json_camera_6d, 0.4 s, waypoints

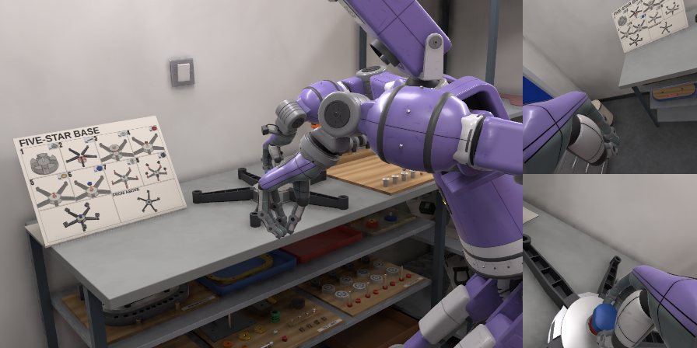R 36 -6 1736, 3 96 29, -39 -25 89, 34, tips 13 22 124, 25 71 125, 7 71 124, -10 40 60. L 41 87 946, 4 96 29, 95 5 -31, 0, tips 14 -41 123, 22 -50 125, 4 -50 125, -13 -51 122. Base. Camera 582, -4 -96 -29
{"right": {"position": [0.036, -0.006, 1.736], "rotation": [-0.920, 0.141, -0.367, -0.391, -0.251, 0.885], "gripper": 0.034, "thumb": [0.013, 0.022, 0.124], "index": [0.025, 0.071, 0.125], "middle": [0.007, 0.071, 0.124], "ring": [-0.010, 0.040, 0.060]}, "left": {"position": [0.041, 0.087, 0.946], "rotation": [0.310, -0.286, 0.907, 0.950, 0.054, -0.308], "gripper": 0.000, "thumb": [0.014, -0.041, 0.123], "index": [0.022, -0.050, 0.125], "middle": [0.004, -0.050, 0.125], "ring": [-0.013, -0.051, 0.122]}, "base": [0.000, 0.000, 0.000]}

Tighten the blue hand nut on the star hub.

{"right": {"position": [0.036, -0.001, 1.739], "rotation": [-0.916, -0.081, 0.392, 0.399, -0.280, 0.873], "gripper": 0.019, "thumb": [0.020, 0.060, 0.109], "index": [0.022, 0.050, 0.119], "middle": [0.006, 0.052, 0.117], "ring": [-0.010, 0.041, 0.058]}, "left": {"position": [0.040, 0.088, 0.947], "rotation": [0.310, -0.287, 0.907, 0.950, 0.052, -0.308], "gripper": 0.000, "thumb": [0.015, -0.044, 0.123], "index": [0.021, -0.048, 0.125], "middle": [0.004, -0.049, 0.124], "ring": [-0.013, -0.051, 0.122]}, "base": [0.000, 0.000, 0.000]}
